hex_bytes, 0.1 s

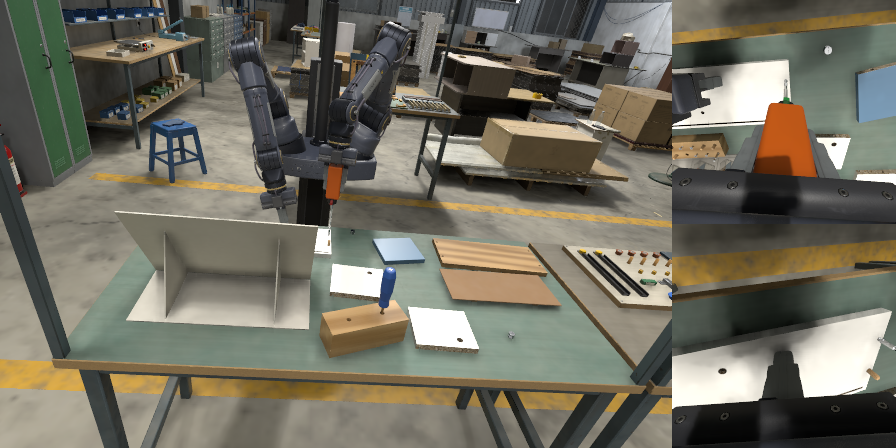R -96 651 1102, 28 94 -19, 96 -28 5, 0. L 46 486 1089, -3 98 -21, 99 0 -14, 42. Base. Camera 682, 5 49 87, 99 -11 0

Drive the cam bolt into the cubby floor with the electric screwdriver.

800800800800800800FFF7FB7FD808800800800B58800800800
